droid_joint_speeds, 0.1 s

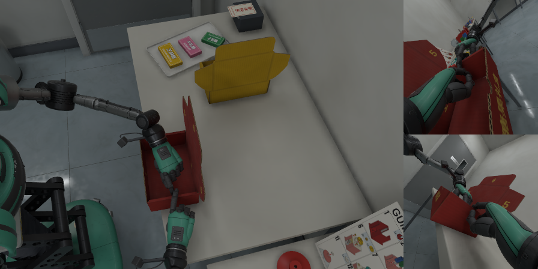R joints 27 55 -41 89 -22 43 70, 513 -155 810, 34 68 -65, 29 58 76, 0, tips 32 76 96, 28 104 123, 5 40 64, -10 37 59, -22 38 55. L joints 49 23 -51 87 79 -56 -45, 512 -52 799, 5 -27 -96, -16 95 -28, 0, tips 33 -78 95, 26 -97 124, 6 -40 64, -10 -37 58, -22 -38 55. Torso joints 219. Base. Camera 450 -546 1842, 18 51 -84, 94 -33 0

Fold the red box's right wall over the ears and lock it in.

[0.00, 0.00, 0.00, -0.01, 0.00, 0.00, 0.00, 1.00, 0.005, 0.011, -0.006, -0.003, 0.014, -0.004, 0.000, 0.000, 0.000, 0.000, 0.000, 0.000, 0.000, 0.000, 0.000, 0.04, -0.07, -0.03, 0.00, -0.07, 0.00, 0.10, 1.00, 0.000, 0.000, 0.000, 0.002, -0.013, -0.007, 0.000, 0.000, 0.000, 0.000, 0.000, 0.000, 0.000, 0.000, 0.000, 0.000, 0.000, 0.000, 0.00]
